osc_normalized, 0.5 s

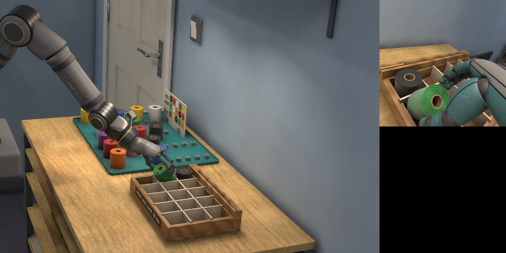R 526 -269 80, 49 13 -86, 46 -88 13, 58, tips 12 4 104, 18 74 105, 4 74 105. Base. Camera -74 -1741 803, 39 85 -35, 92 -39 7

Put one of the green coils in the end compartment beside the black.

[-0.004, 0.015, -0.004, -0.107, -0.089, -0.029, -0.45, 0.000, 0.000, 0.000, 0.000, 0.000, 0.000, 0.000, 0.000, 0.000, 0.000, 0.000, 0.000]
